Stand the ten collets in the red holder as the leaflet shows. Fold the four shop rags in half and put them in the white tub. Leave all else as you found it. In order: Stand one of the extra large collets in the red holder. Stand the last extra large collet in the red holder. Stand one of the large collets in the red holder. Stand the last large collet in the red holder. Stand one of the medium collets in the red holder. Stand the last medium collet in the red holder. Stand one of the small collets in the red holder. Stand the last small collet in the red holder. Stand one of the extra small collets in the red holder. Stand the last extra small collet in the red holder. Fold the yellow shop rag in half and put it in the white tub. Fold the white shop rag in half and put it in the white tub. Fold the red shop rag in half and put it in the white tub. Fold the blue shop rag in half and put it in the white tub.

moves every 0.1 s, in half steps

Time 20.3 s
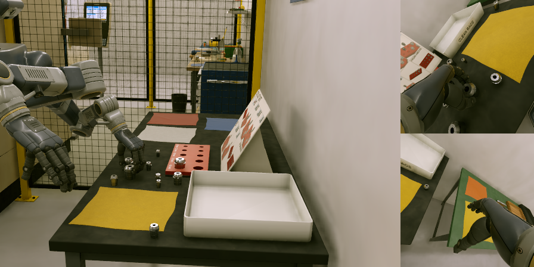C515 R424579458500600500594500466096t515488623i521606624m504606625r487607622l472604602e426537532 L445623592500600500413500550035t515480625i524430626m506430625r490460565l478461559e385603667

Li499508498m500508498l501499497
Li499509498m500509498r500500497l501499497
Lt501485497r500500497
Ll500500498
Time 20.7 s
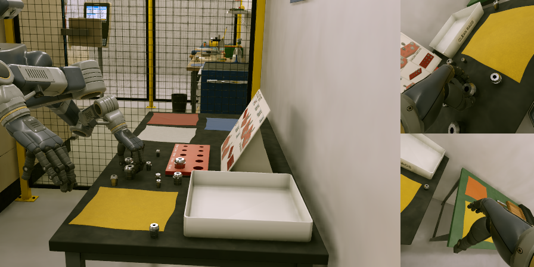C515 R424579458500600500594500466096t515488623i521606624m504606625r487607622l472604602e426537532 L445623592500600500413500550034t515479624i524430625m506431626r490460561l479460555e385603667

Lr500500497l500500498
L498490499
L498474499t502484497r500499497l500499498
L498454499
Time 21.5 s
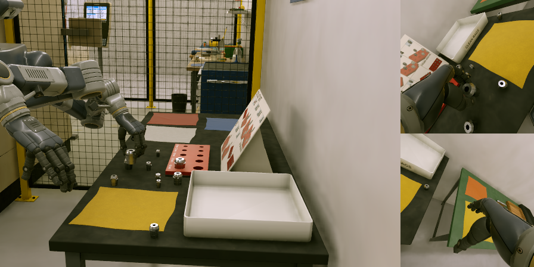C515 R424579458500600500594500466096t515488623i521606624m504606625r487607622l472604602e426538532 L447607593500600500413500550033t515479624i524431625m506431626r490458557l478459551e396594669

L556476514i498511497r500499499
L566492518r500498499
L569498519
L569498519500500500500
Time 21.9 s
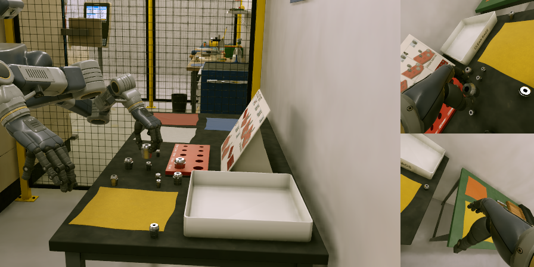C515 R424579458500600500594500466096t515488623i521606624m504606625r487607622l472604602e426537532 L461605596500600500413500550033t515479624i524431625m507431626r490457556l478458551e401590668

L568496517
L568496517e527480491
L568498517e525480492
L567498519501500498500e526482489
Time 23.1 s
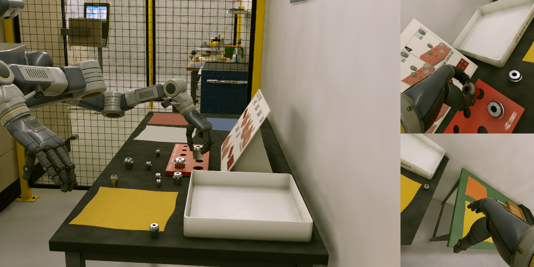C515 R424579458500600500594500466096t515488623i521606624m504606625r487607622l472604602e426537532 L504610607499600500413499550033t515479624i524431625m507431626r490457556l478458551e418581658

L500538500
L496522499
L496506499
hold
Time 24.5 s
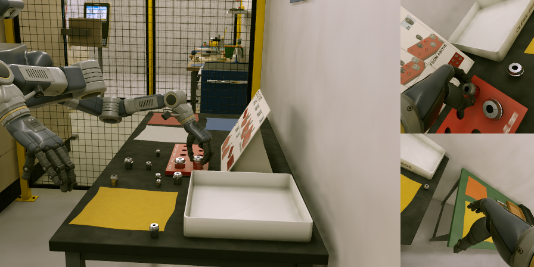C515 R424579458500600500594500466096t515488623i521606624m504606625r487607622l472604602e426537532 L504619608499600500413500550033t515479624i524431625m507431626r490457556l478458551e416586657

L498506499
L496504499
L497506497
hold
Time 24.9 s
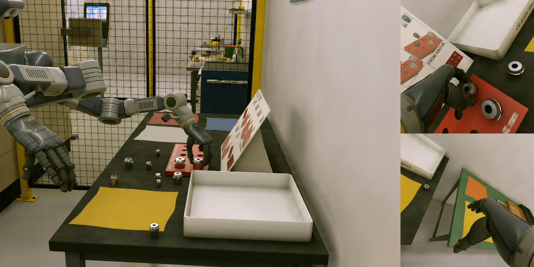C515 R424579458500600500594500466096t515488623i521606624m504606625r487607622l472604602e426537532 L504621608500600500413500550033t515479624i524431625m507431626r490457556l478458551e415587657

L498502499
hold
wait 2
L498500499t501488498i499506499m499505499
Lt500499500i500500501m500501500
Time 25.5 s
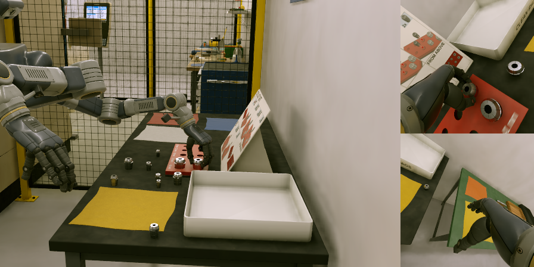C515 R424579458500600500594500466096t515488623i521606624m504606625r487607622l472604602e426537532 L504621608500600500413500550034t515479624i524431626m506431626r490457556l478458551e415587657

Lt500501500i500498500m500498500
Lt500503500i500497500m501497500
Lt500503500i500496500m500496500
Lt500507500i500492500m500491500r500501502l500501501
Lt500507500i500492500m500491500r500502505l501503503
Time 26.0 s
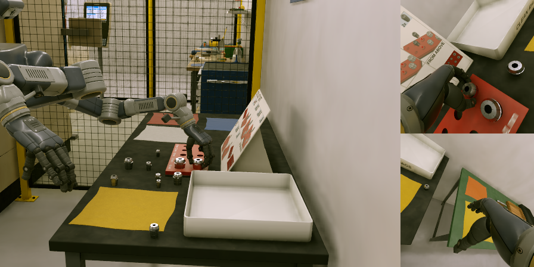C515 R424579458500600500594500466096t515488623i521606624m504606625r487607622l472604602e426537532 L505622608500600500413500550044t515484625i524425626m507425626r490457556l478459551e415588656

Lt500504500r500501504l500502505
Lr500502506l500501503
Lr500501505l500500502
Ll500499503
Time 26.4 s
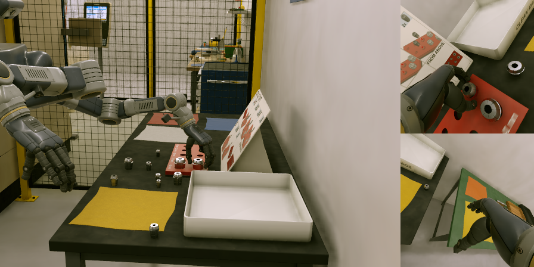C515 R424579458500600500594500466096t515488623i521606624m504606625r487607622l472604602e426537532 L505622608500600500413500550054t515488624i524420626m507419626r490460563l478461555e415588656

Lr500500502
Lr500500502
Ll501500501
hold
L498490499t500497499i500502499m500502499l501501501
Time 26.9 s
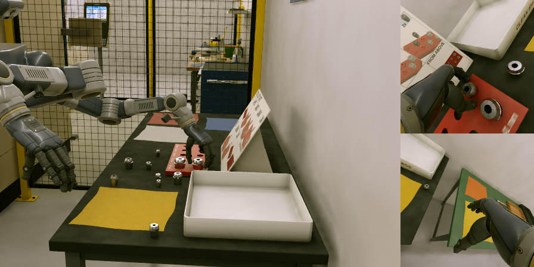C515 R424579458500600500594500466096t515488623i521606624m504606625r487607622l472604602e426537532 L505622608500600500413500550054t515488624i524420626m507419626r490460566l479460558e415588656

L498472499t500490499i499505499m499505499r500500498l500501500
L490452499t500496500i500502500m499503500r500501500l500501501
L475438501t500501500i500499500m499500500e500474516
L455448506500498500500m500498500r500500501e484484527
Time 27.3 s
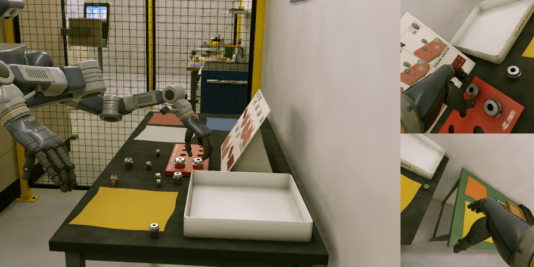C515 R424579458500600500594500466096t515488623i521606624m504606625r487607622l472604602e426537532 L503614608500600500413500550044t515482624i524423625m506423625r490460566l479461559e415584659

L431474508t500503500i500499500e466506534
L418494511500496500500
L414498511
L414500510499498502500
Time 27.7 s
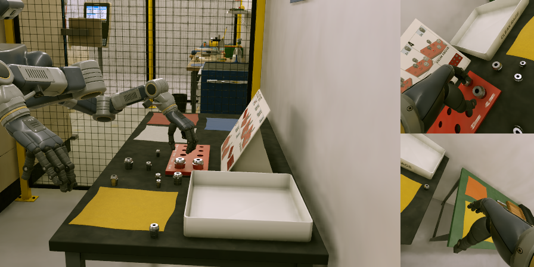C515 R424579458500600500594500466096t515488623i521606624m504606625r487607622l472604602e426537532 L486609610501600500412501548050t515485624i524421625m506421625r490460566l479461560e405588666

L414500510499498502500
L414500510499496502500e444520522
L414500510e442516521
L414500510502498501500
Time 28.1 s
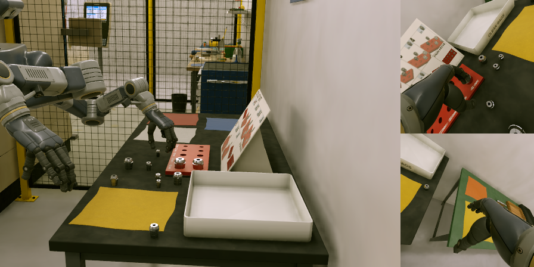C515 R424579458500600500594500466096t515488623i521606624m504606625r487607622l472604602e426537532 L467609613500600500411500546050t515485624i524421625m506421625r490460566l479461560e392593671

L416500510500498500500
L416500510499498502500
L414500510499496502500
L421506507e435520501
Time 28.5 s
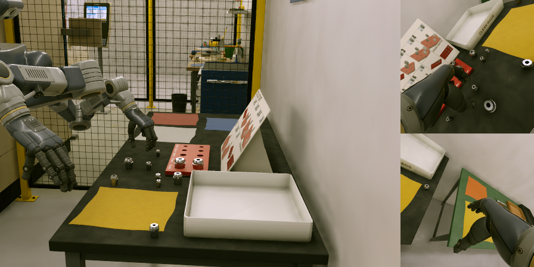C515 R424579458500600500594500466096t515488623i521606624m504606625r487607622l472604602e426537532 L449609615501600500410501543050t515485624i524421625m506421625r490460566l479461560e377599672

L434520507501498502500e435522495
L455530506e444524486
L479532500e463524484
L494524498500500500500e482516489
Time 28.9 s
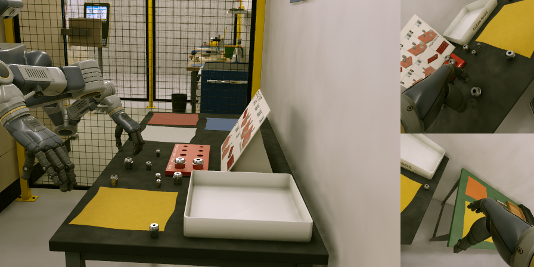C515 R424579458500600500594500466096t515488623i521606624m504606625r487607622l472604602e426537532 L439614616500600500409500542050t515485624i524421625m506421625r490460566l479461560e365605670

L500510500
hold
hold
hold
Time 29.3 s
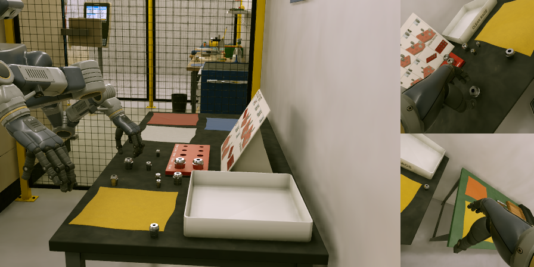C515 R424579458500600500594500466096t515488623i521606624m504606625r487607622l472604602e426538532 L439616616500600500409500542050t515485624i524421625m506421625r490460566l479461560e364605669

L498514499
L499530498500498500500
L499534498
L499530498
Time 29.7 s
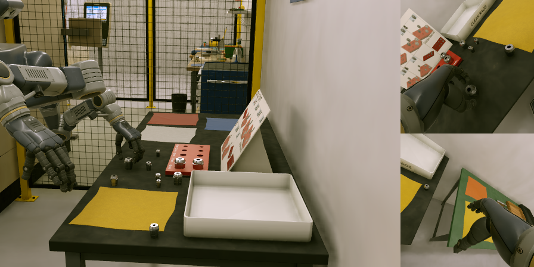C515 R424579458500600500594500466096t515488623i521606624m504606625r487607622l472604602e426538532 L439623616500600500409500542050t515485624i524421625m506421625r490460566l479461560e361608667

L498518499
L498506499
hold
hold
Lt500495500i500504500m500504500
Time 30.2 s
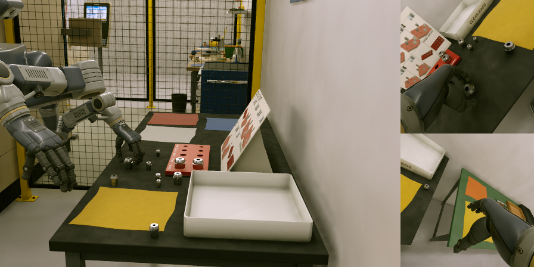C515 R424579458500600500594500466096t515488623i521606624m504606625r487607622l472604602e426538532 L440624616500600500409500542049t515485624i524421625m506421625r490460566l479461560e359610665

Li500505500m500505500
Lt500495500i500505500
Lt500496500i500505500m500505500
Li500505500m500505500
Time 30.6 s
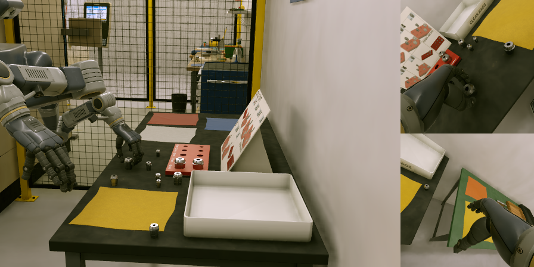C515 R424579458500600500594500466096t515488623i521606624m504606625r487607622l472604602e426538532 L440624616500600500409500542039t515480624i524427625m506426625r490460566l479461560e359610665

Lt500497500i500505500m500505500
Lt500497500i500505500m500505500
Lt500497500i500505500m500505500
Lt500496500i500501500m500505500
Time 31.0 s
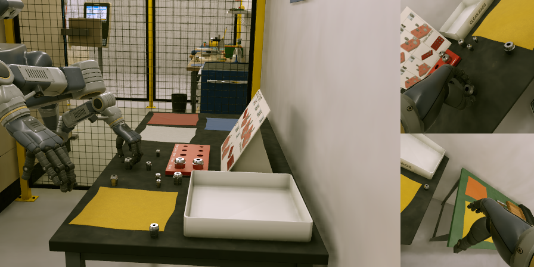C515 R424579458500600500594500466096t515488623i521606624m504606625r487607622l472604602e426538532 L440624616500600500409500542028t515476624i524433626m506434625r490460566l479461560e359610665

Lm500505500
Lt500496500m500505500
Lt500494499i499506499m500503499r500500499l500499499
Lt501486497i499509498m500506497r500500497l501499498
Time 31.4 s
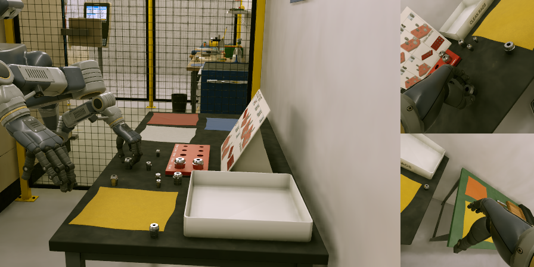C515 R424579458500600500594500466096t515488623i521606624m504606625r487607622l472604602e426538532 L440624616500600500409500542026t516475624i524433626m506435626r490460566l478461559e359610665

Lt501480494i499512497m500510495l501500497
Lr500500497l501500497
Lt501485496i499509498m500508497r500500497
Lr500500497l501500498
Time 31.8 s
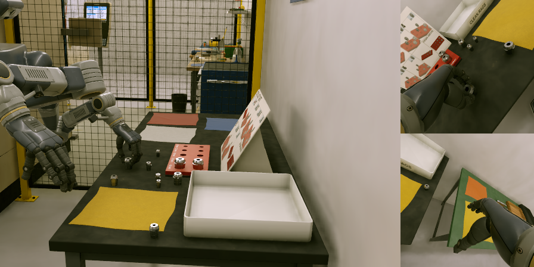C515 R424579458500600500594500466096t515488623i521606624m504606625r487607622l472604602e426538532 L440624616500600500409500542024t515473624i524434626m506436625r490460562l479461556e359610665

Lr500500497l500500498
Lr500500497l500500498
L498496499
L498484499r500499497l500499498
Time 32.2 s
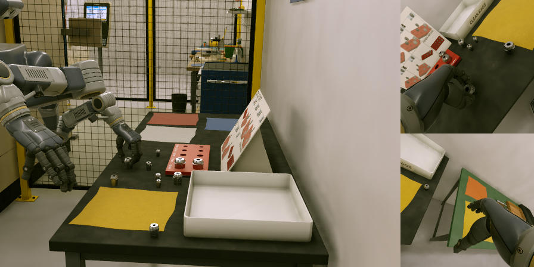C515 R424579458500600500594500466096t515488623i521606624m504606625r487607622l472604602e426538532 L440624616500600500409500542024t515474624i524434626m506436625r490460559l479461554e359610665

L498468499
L500448500
L506438502500502500500t502484496r499499499l500499499
L526450505t502482495i498510497m499509497
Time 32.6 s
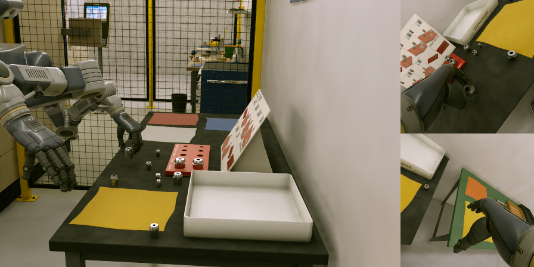C515 R424579458500600500594500466096t515488623i521606624m504606625r487607622l472604602e426538532 L441613617500600500409500542024t516474624i524434626m506436625r490459557l478459552e366605670

L549470509500502500500t502480494i498511497m499510496r500498499l500499499e554464521
L561486513500504500500t502479494i498512497e550468516
L564494516m500510496
L564498516500502500500
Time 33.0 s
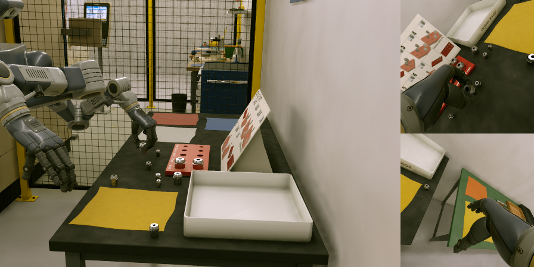C515 R424579458500600500594500466096t515488623i521606624m504606625r487607622l472604602e426537532 L455611620499600500410499544023t515474624i524435626m506436625r490457556l478458551e378598673

L565498514
L565498514501502498500
L564498516501504498500
L564498516e540478499
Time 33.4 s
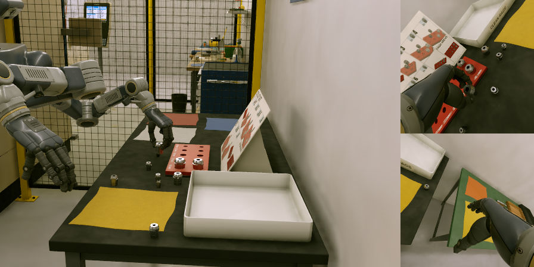C515 R424579458500600500594500466096t515488623i521606624m504606625r487607622l472604602e426537532 L468611623499600500411499546023t515474624i524435626m506436625r490457556l478458551e387595672

L565498514501502498500e540476497
L565496514501502498500e541478493
L562498515501504498500e542480489
L553510512e532490488
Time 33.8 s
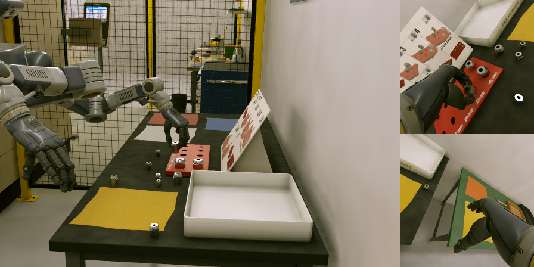C515 R424579458500600500594500466096t515488623i521606624m504606625r487607622l472604602e426537532 L484611627499600500413499549023t515474624i524435626m506436625r490457556l478458551e397589671

L539522509e522500487
L519526505500502500500e509508490
L504524501e500510494
L499514498
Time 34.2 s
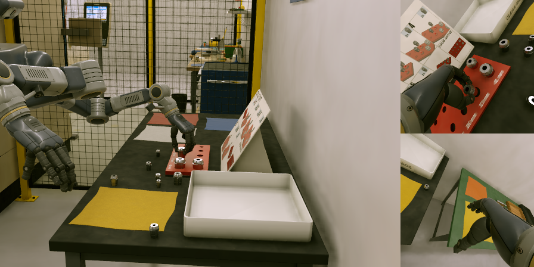C515 R424579458500600500594500466096t515488623i521606624m504606625r487607622l472604602e426537532 L488617628499600500413499550023t515474624i524435626m506436625r490457556l478458551e399590669

hold
L496498499501500498500
L496496499
hold
hold
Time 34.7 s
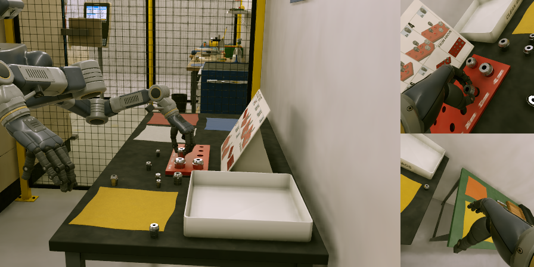C515 R424579458500600500594500466096t515488623i521606624m504606625r487607622l472604602e426537532 L488617628500600500413500550023t515474624i524435626m506436625r490457556l478458551e399591669

hold
L499498498
L499500498
L501504498
L501508498
L499508498
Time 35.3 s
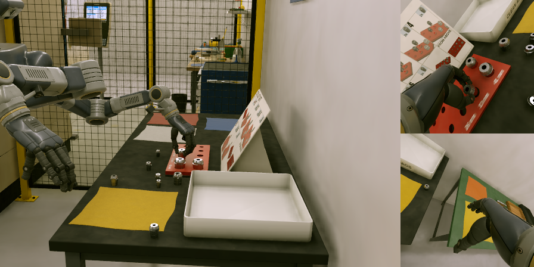C515 R424579458500600500594500466096t515488623i521606624m504606625r487607622l472604602e426537532 L489618628500600500413500550023t515474624i524435626m506436625r490457556l478458551e399591669

L498508499
L498508499
L498508499
L498508499
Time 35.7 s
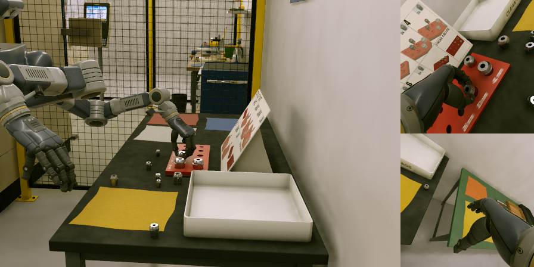C515 R424579458500600500594500466096t515488623i521606624m504606625r487607622l472604602e426537532 L489620627500600500413500550023t515474624i524435626m506436625r490457556l478458551e398593668

L498506499
L496504499
L496502499
L499500498
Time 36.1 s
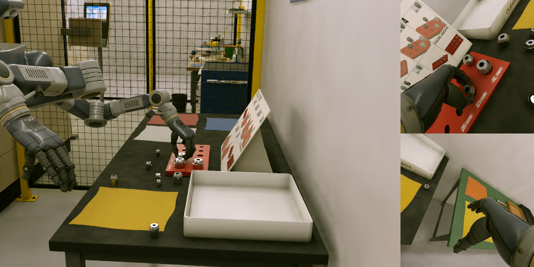C515 R424579458500600500594500466096t515488623i521606624m504606625r487607622l472604602e426537532 L489622628500600500413500550023t515474624i524435626m506436625r490457556l478458551e398594668

L499500498
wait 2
Lt501489497i499506498m500505498
Lt501500500i500501500m500501500
Lt500502500i500498500m500498500
L498500499t500502500i500497500m500497500
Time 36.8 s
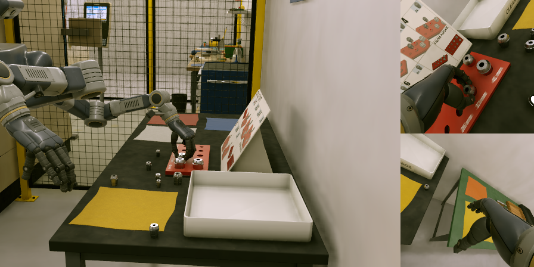C515 R424579458500600500594500466096t515488623i521606624m504606625r487607622l472604602e426537532 L489622627500600500413500550027t515476624i524433626m506435625r490457556l478458551e398594668

Lt500503500i500496500m500496500
Lt500507500i500491500m500491500r500501502l500501501
Lt500507500i500491500m500490500r500503503l501503503
Lt500505500r500502506l501502505
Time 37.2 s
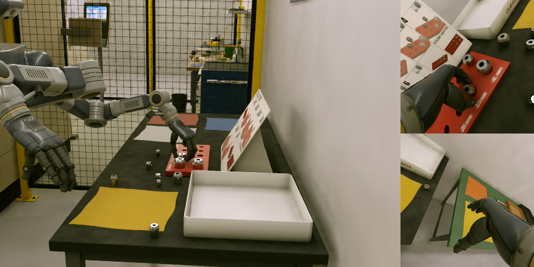C515 R424579458500600500594500466096t515488623i521606624m504606625r487607622l472604602e426537532 L489623628500600500413500550041t515482624i524426626m506427625r490459558l478460552e398594668

Lr500501504l500501503
Lr500500503l500500502
Lr500500502l500500502
hold
Lr500500502
Lr500500502l500500502
Lt500499500
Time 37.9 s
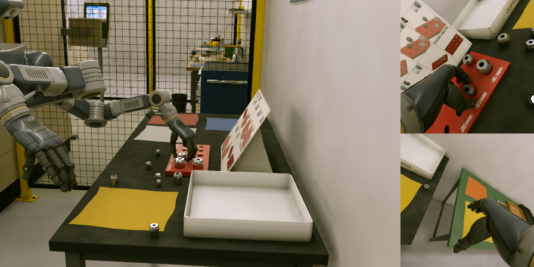C515 R424579458500600500594500466096t515488623i521606624m504606625r487607622l472604602e426537532 L489623628500600500413500550046t515484624i524423626m506423625r491460564l478461558e398594668

L496490499t500501500i499498500m500498500r500500502
L496472499l501500501
L498452493500506500500t500502500
L498436483500516500500e527460507
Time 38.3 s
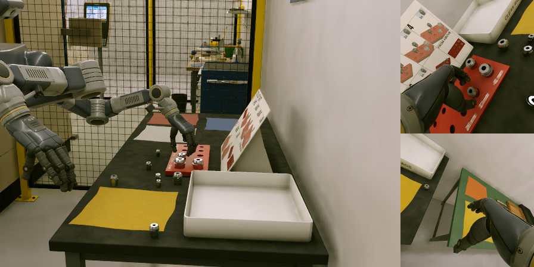C515 R424579458500600500594500466096t515488623i521606624m504606625r487607622l472604602e426537532 L489615627500600500415500553049t515485624i523421626m506421625r491460566l479461559e399591668

L498442462500524500500
L495468436500528500500
L493490419500530500500
L494496415500530500500
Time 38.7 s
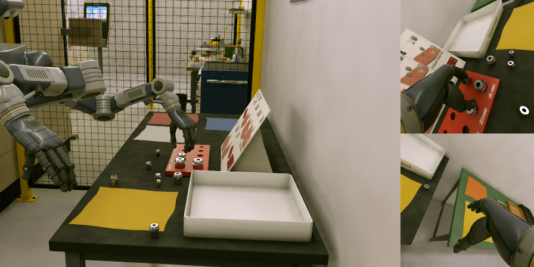C515 R424579458500600500594500466096t515488623i521606624m504606625r487607622l472604602e426537532 L488609613500600500428500570049t515485624i523421626m506421625r491460566l479461559e406586666

L494498415500530500500e539490471
L494498415500530500500e538490469
L494500415498530499500e539492463
L494500415498530499500e540492459
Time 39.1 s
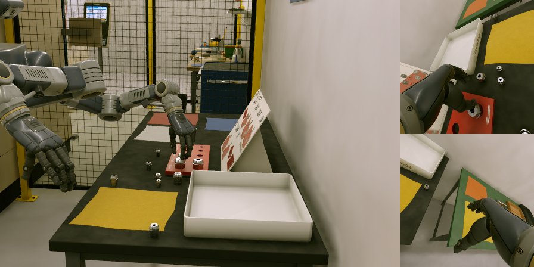C515 R424579458500600500594500466096t515488623i521606624m504606625r487607622l472604602e426537532 L487609594500600500446500584049t515485624i523421626m506421625r491460566l479461559e415584659

L494506424500528500500
L495518436500526500500
L497528458498522499500
L497532481498516499500
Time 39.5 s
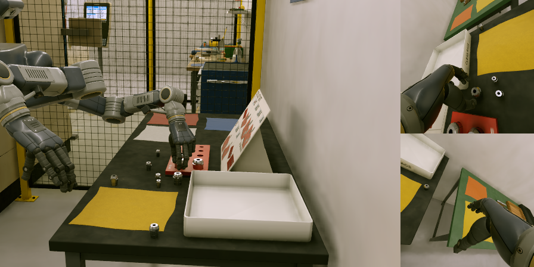C515 R424579458500600500594500466096t515488623i521606624m504606625r487607622l472604602e426537532 L487614582500600500463500593049t515485624i523421626m506421625r491460566l479461559e421585651

L497524497500510500500
hold
L498500499
hold
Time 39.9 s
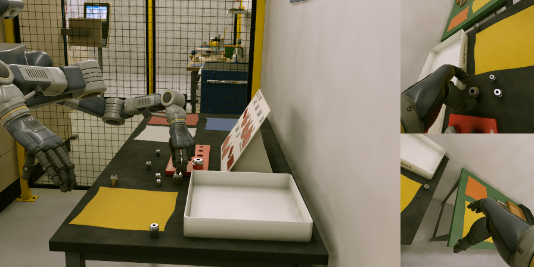C515 R424579458500600500594500466096t515488623i521606624m504606625r487607622l472604602e426537532 L487616582499600500465500594049t515485624i523421626m506421625r491460566l479461559e421586650

hold
L498514501
L498530501501500498500
L499534502
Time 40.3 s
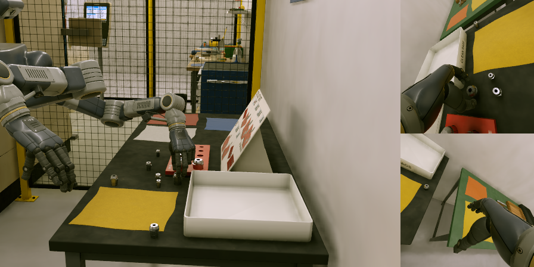C515 R424579458500600500594500466096t515488623i521606624m504606625r487607622l472604602e426537532 L487620582500600500465500594049t515485624i523421626m506421625r491460566l479461559e420588650

L498530499
L498518499
hold
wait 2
Lt500494500i500506500m500505500
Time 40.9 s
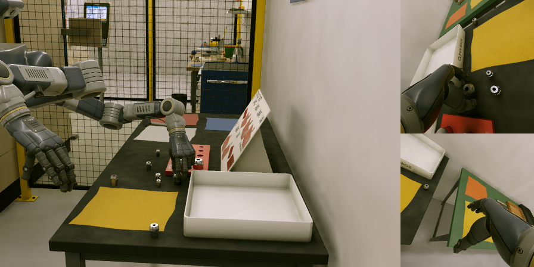C515 R424579458500600500594500466096t515488623i521606624m504606625r487607622l472604602e426537532 L487624582500600500465500594049t515485624i523421626m506421625r491460566l479461559e419590650

hold
Li500506500m500505500
Lt500496500i500507500m500505500
Lt500496500i500507500m500505500
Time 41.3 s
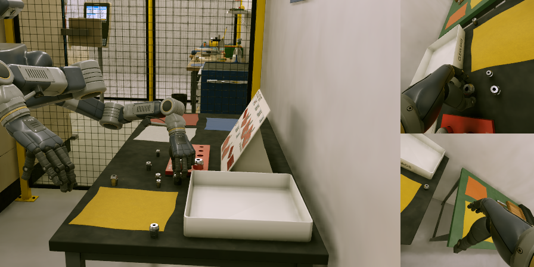C515 R424579458500600500594500466096t515488623i521606624m504606625r487607622l472604602e426537532 L487624582500600500465500594037t515479624i523429626m506427625r491460566l479461559e419590650

L498500499t500496500i500507500m500505500
Lt500496500i500502499m500505500e501494502
Lt500496500m500505500
Lt500498500m500505500
